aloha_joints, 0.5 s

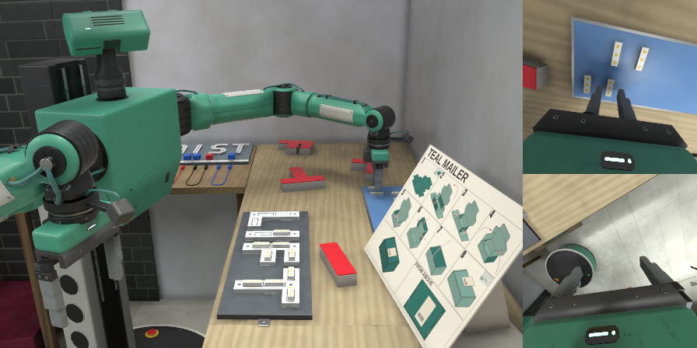R joints -24 87 50 109 97 -116 19, 405 -563 222, 0 0 -100, 0 -100 0, 110. L joints 87 55 -90 79 89 -88 40, 665 427 42, 0 0 -100, 27 -96 0, 28. Torso joints 518. Base. Camera 862 -1034 606, -35 87 -34, 93 35 -4
[1.523, 0.953, -1.564, 1.386, 1.548, -1.532, 0.704, 0.26, -0.419, 1.524, 0.879, 1.901, 1.686, -2.017, 0.328, 1.00, 0.518, 0.000, 0.000, 0.000]

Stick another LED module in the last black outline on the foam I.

[1.487, 0.948, -1.567, 1.377, 1.534, -1.497, 0.701, 0.26, -0.419, 1.524, 0.879, 1.901, 1.685, -2.018, 0.328, 1.00, 0.518, 0.000, 0.000, 0.000]
